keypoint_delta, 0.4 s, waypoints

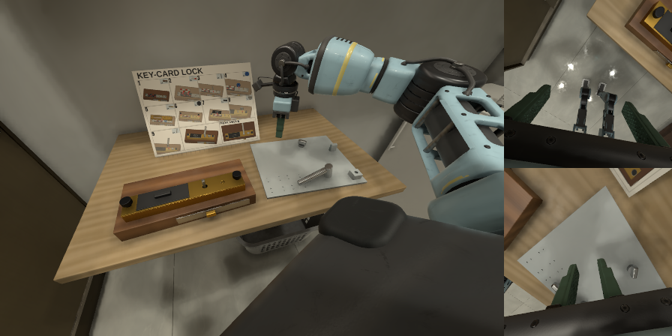R 92 323 524, 0 100 0, 22 0 98, 30. L -292 167 22, 0 100 0, 76 0 65, 110. Base. Head -40 43. Camera 450, 0 69 73, 100 0 0

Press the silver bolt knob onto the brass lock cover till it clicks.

R609564578490499504511499497 L500500500 B500500500
